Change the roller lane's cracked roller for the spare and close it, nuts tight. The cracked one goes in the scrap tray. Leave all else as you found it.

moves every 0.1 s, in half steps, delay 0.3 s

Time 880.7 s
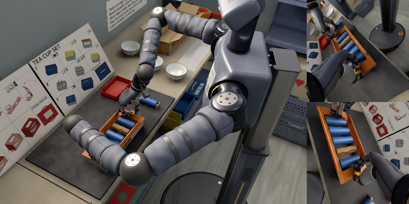C542 R485742499520598507406521474021t515528624i524564625m506564624r490541558l479540553e514663576 L452742440490598481453479415020t515472624i524437625m506436625r490460559l479460553e494675376

R501498498500420500500 L494500498502418501500l500499499
R501500498500424500500r499501499l500501499 L494500498500422500500
R501500498500424500500 L494500498500424500500r500498499
R501500498500418500500e499556502 L497500497498418499500e507498492
R501500498501412498500e502588501 L497500497498412499500
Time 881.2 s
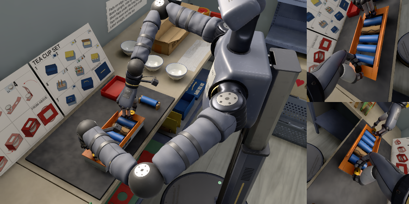C542 R485742499508598520463521409021t516528624i524564625m507564624r490542556l478541551e516654578 L452742440509598481539479410020t515472624i523437625m506436625r490459557l478458551e502673365

R502500501501406498500 L495500496500406500500
R502500501501400498500 L497500495500400500500
R503500499501396498500t498516495 L498500493498396499500
R504500501501390498500e470508449 L499500496498390499500
R503500503503386499500 L500500494500386500500
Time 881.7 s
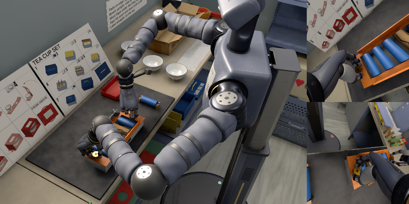C542 R485742499491598519536521409020t517529624i524565625m507564624r489543556l478542551e515666577 L451742440519598492590479462020t515472624i523438625m505436626r490457556l478458551e503673364

R501500503502384501500e470494442 L502500494500386500500
R501500503502384501500 L502500494499386497500e471520554
R501500503503386499500 L503500497499386497500
R499500502503386499500 L505500497500386500500
R499500502502384501500e487484467 L505500497500386500500e481516547
